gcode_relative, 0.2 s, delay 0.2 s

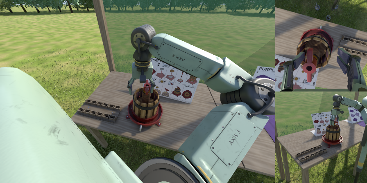R 504 254 1022, 0 0 -100, -62 79 0, 95. Base. Camera 220 51 1352, 56 45 -69, 62 -78 0

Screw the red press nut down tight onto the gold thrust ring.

G91 G1 X15.9 Y-0.4 Z2.4 A0.0 B0.2 C0.0 S38.7
